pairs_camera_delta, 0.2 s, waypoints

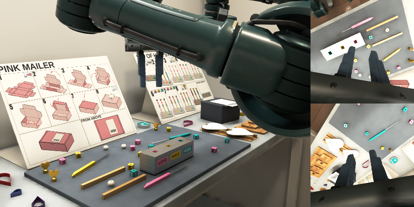R 166 -134 1000, -4 93 36, -97 5 -25, 27. L -10 -50 799, 3 100 7, -97 4 -23, 27. Base. Camera 370, 1 -98 -22

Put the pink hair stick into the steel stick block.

R: position x=-14 y=+24 z=+12 rotation rx=+1.9 ry=+8.2 rz=+2.4 grip=-2 | L: position x=+11 y=+22 z=+0 rotation rx=-2.1 ry=+7.9 rz=+1.3 grip=-8 | base forward=-1 left=+0 turn_left=+0.0
